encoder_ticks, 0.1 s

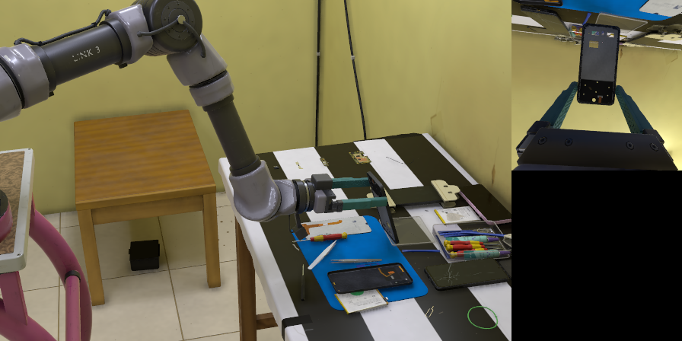R joints -32 78 -20 92 45 -78 36, 992 77 145, 99 5 -11, -5 100 0, 74. Camera 484 -1167 917, 18 86 -48, 98 -22 -2
1685,2935,1823,3096,2559,1157,2456,74

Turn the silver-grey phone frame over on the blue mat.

1686,2943,1824,3090,2562,1155,2456,71
